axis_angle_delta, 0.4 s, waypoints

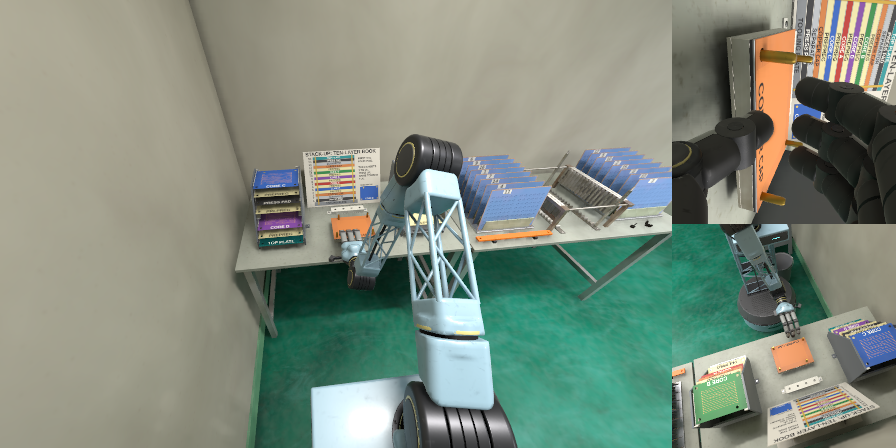R 776 55 76, 97 1 -26, 26 0 97, 13, tips 0 -20 176, 30 17 178, 0 16 178, -30 16 177. Base. Head -6 43. Camera 23 194 877, 73 -8 -68, -11 -99 0

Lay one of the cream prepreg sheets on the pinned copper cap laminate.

position: 2.5 11.1 8.1; rotation: -0.07 -0.87 -0.48 0.8; gripper: 1.3; thumb: 0.0 0.1 0.0; index: 0.0 0.0 0.0; middle: 0.0 0.0 0.0; ring: 0.0 0.1 0.0
base: 0.0 0.0 0.0
